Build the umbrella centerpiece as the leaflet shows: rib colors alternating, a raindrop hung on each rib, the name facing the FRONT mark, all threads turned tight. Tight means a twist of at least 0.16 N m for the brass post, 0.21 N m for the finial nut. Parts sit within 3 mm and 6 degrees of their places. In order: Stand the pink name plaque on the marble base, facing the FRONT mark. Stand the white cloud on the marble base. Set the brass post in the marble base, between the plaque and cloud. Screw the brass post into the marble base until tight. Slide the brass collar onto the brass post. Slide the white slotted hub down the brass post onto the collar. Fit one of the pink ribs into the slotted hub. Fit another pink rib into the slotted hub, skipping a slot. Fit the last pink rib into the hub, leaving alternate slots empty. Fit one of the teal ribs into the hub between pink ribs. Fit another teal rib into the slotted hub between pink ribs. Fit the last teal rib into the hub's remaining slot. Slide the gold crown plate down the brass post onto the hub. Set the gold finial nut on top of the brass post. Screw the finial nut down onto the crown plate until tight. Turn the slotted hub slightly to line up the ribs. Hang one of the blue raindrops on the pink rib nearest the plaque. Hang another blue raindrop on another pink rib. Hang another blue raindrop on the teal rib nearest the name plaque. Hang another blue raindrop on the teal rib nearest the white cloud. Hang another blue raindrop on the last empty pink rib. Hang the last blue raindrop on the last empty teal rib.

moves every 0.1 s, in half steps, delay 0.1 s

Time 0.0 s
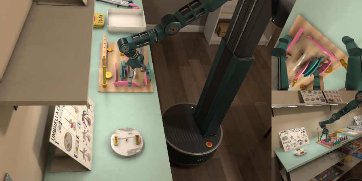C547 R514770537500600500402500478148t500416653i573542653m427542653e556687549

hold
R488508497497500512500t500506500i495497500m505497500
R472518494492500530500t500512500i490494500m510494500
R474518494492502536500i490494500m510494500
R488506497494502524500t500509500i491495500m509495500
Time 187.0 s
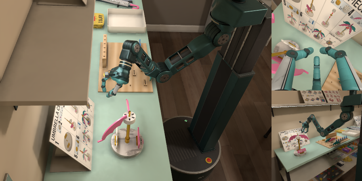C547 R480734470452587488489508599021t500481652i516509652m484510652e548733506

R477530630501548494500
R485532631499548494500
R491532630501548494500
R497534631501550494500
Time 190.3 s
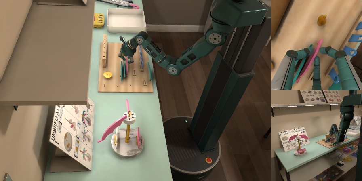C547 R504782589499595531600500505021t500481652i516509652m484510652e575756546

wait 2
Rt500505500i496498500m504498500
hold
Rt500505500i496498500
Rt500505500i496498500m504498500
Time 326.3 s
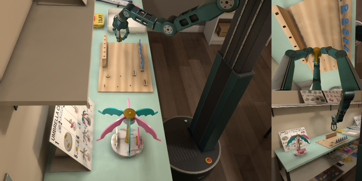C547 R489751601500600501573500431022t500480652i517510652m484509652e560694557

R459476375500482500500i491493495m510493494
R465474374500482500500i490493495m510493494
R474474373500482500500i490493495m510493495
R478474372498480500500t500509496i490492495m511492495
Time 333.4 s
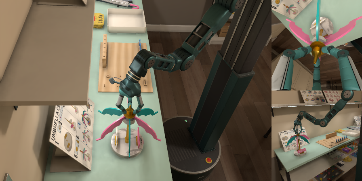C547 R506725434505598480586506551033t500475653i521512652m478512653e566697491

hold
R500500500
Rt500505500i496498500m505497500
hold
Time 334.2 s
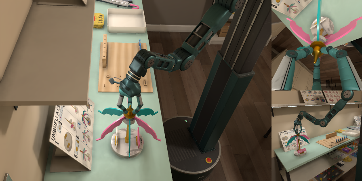C547 R506725434505598480586506551025t500480653i519511653m482511653e566697491

R504502499500588498500t500511494i485492492m515491491
R504500499500598500500t500512494i485491492m516491491
R505500497500600500500
R505500497502602500500
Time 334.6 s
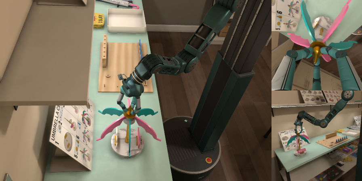C547 R507725434495598479600505502022t500481652i517510652m483510652e571697487

R505498497502602500500
R503498496500602500500
R503498494500602500500
R503498494500600498500
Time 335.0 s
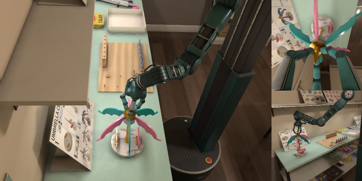C547 R507725434483598488576505436022t500481652i517510652m483510652e571690478

R503498496500578500500
R502498498500542500500
hold
hold
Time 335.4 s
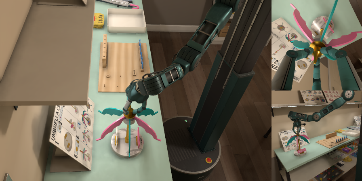C547 R507725434478598498533506406022t500481652i517510652m483510652e567678469

hold
Rt500506498i493496497m508496497
R500498498500492500500t500499500i499500500m501500500
R500498498500460500500i501500500m499500500
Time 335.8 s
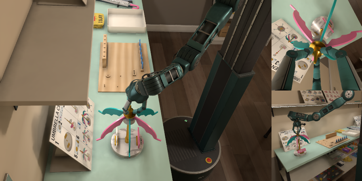C547 R507725434479598498532505406022t500481652i517510652m483510652e566677469

R500500500500424500500t500499500i501501500m499501500
R499500504500404500500t500499499i502501499m498501499
R499500506500400500500t500499499i503502500m497502500
R497500504500400500500t500498499i503502500m497502500
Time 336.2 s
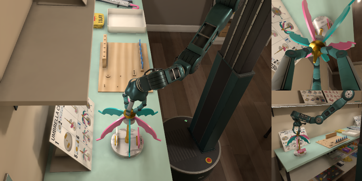C547 R507725434482598490570505428027t500477653i519511652m482511653e570688476

R497502504500400502500i502501500
R495502503500400502500i501500500
R497502504500398500500
R496500501500398500500
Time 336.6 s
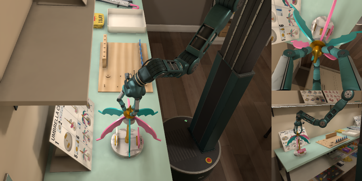C547 R507725434493598481599506491032t500475652i522512652m479512653e571697486

R496498501500406500500m499500500
R496498499498440500500
R498500500498476500500
R502502500
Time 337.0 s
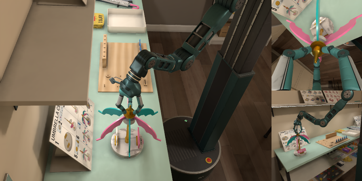C547 R506725434505598480587506550033t500475652i522512652m478512653e566696491

R502502500500500500500
R502500500t500502501i499499501m503498500
Rt500504501i497498501m505497500
R500500502t500505500
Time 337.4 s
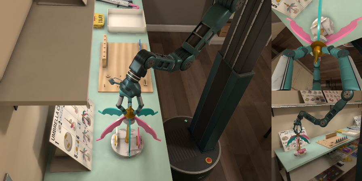C547 R506725434505598480586506551033t500475652i522512652m478512653e566697491

Rt500506500i495497500m505497500
R500500500500508500500t500506500i499500500m505497500
R502500500500540500500t500503499i496498498m504498498
R504502501500574498500t500507496i490494495m509495495
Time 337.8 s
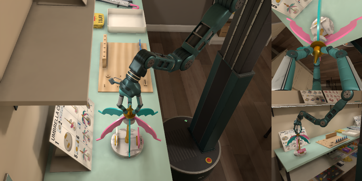C547 R506725434505598480587506550025t500480654i519511653m482510654e567697491

R506502501500594500500t500511494i484491492m515492491
R506500501500600500500t500512494i484491492m516491491
R506498499500602500500
R504498499502602500500
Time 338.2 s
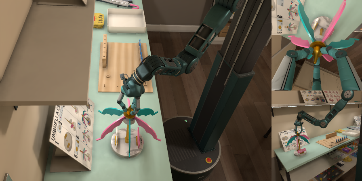C547 R507725434493598480600506493022t500481653i518510652m484509652e571697487

R504498499502602500500
R507498497500600500500
R505498497500600500500
R505498497500594498500
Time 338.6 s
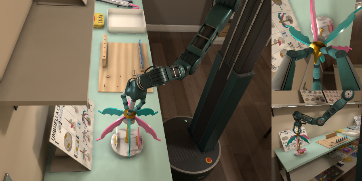C547 R507725434481598489571505429022t500481652i517510652m484509652e571689476

R504496499500562498500
R504496499500526500500
hold
hold
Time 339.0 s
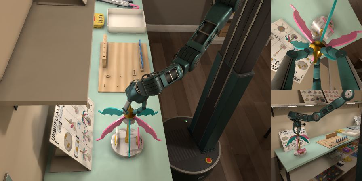C547 R507725434479598499532506405022t500481652i517510652m484509652e566677469

Rt500509496i489494495m512493494
R502498498500492500500t500503499i496498499m504498499
R502498500500458500500t500499500i501500500m499500500
R502498500498422498500t500499500i501501500
